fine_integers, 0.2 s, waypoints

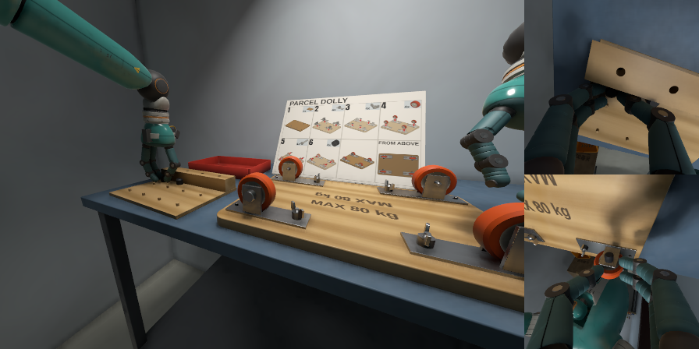R 421 -261 97, -47 39 -79, -27 -92 -30, 22, tips 0 -20 145, 12 18 147, -12 19 147. L 633 357 26, 3 7 -100, -11 -99 -7, 13, tips 0 16 145, 12 -16 147, -12 -13 147. Base. Camera 190 12 157, 96 12 -25, 13 -99 0
42133,-26080,9714,-26590,2524,7475,2160,0,-1995,14540,1152,1842,14669,-1151,1909,14651,63278,35670,2568,-30659,1693,-367,1325,0,1580,14506,1151,-1566,14658,-1151,-1343,14674,0,0,0

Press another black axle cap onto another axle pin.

42148,-26064,9720,-26593,2524,7475,2206,0,-1956,14510,1151,1872,14679,-1152,1969,14626,63272,35753,2472,-30635,1690,-358,1164,0,1690,14502,1151,-1610,14711,-1152,-837,14676,-6,9,1
